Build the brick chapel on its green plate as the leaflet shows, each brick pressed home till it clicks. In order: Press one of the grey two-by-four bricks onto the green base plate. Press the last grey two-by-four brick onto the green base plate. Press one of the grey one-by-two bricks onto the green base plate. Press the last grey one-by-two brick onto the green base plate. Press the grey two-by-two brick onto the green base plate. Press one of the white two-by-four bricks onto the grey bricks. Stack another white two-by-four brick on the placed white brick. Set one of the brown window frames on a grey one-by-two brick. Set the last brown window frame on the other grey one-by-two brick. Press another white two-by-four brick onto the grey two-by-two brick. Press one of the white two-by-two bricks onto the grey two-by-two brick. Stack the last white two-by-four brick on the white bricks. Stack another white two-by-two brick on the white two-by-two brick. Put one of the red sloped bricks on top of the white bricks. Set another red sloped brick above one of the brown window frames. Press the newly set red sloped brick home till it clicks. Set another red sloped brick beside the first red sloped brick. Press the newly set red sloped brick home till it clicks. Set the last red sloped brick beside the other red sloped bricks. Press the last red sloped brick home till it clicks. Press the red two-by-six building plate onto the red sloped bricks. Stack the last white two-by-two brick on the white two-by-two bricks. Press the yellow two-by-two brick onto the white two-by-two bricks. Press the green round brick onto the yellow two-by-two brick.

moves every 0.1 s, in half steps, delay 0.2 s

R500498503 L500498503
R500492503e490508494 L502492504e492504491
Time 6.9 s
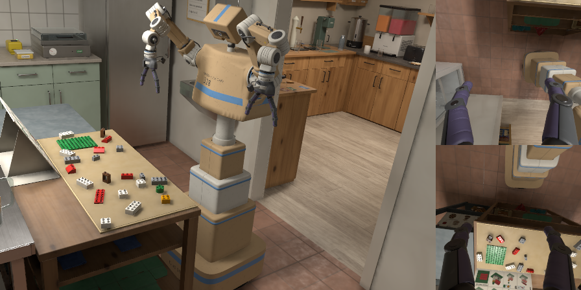C522 R430637751500600500566500424126t500426646i500574647e430555806 L556623629500600500435500576126t500575646i500426647e542548684

R503478503e472512489 L502478504e482502482
R503462503e465508486 L500460503e477494475
R500450503e475492486 L500448503e484480479
R500448503e489472491 L502446504e495468488
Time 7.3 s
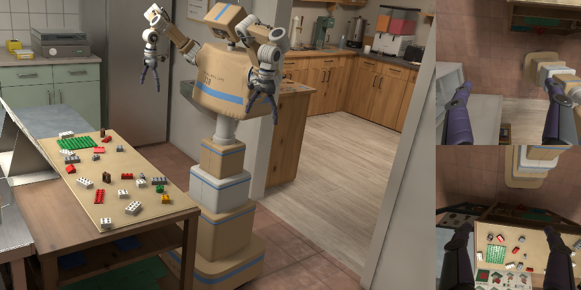C522 R431634751500600500566500424126t500426646i500574647e428557806 L556621629500600500435500576126t500575646i500426647e540549683

R502454504e498462493 L503454503e500462494
R502468504e497466495 L503466503e497466495
R500484503
R500496503
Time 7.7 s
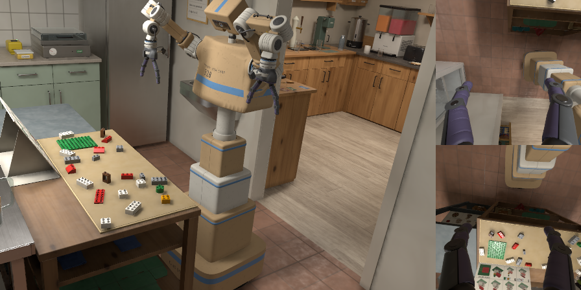C522 R430624751500600500566500424126t500426646i500574647e425552804 L556611629500600500435500576126t500575646i500426647e538542680

hold
hold
hold
E503500
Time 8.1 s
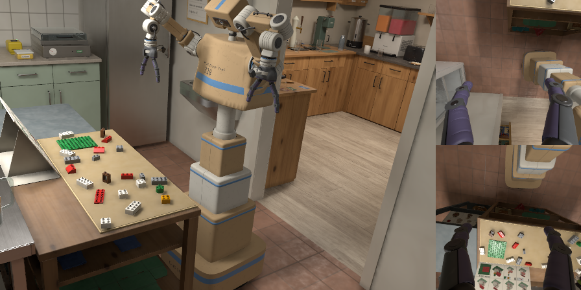C522 R430623751500600500565500424126t500426646i500574647e424550804 L555610629500600500435500576126t500575646i500426647e537540680

E520503
E551507
E585511
E612515
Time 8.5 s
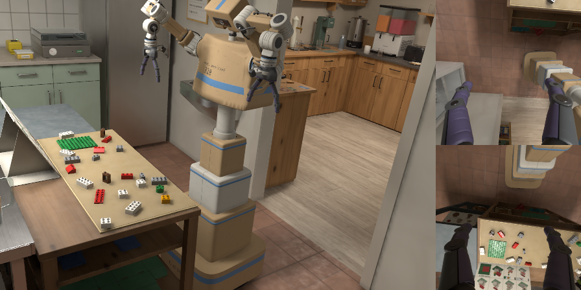C522 R430623751500600500566500424126t500426646i500574647e425549804 L556610629500600500435500576126t500575646i500426647e538540680

E622516
E615515
E590512
E555507
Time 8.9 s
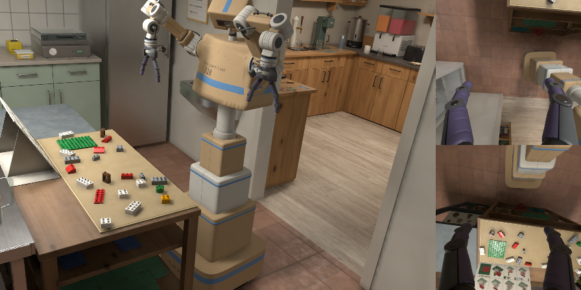C522 R430623751500600500566500424126t500426646i500574647e425549804 L556610629500600500435500576126t500575646i500426647e538540680

hold
hold
hold
hold
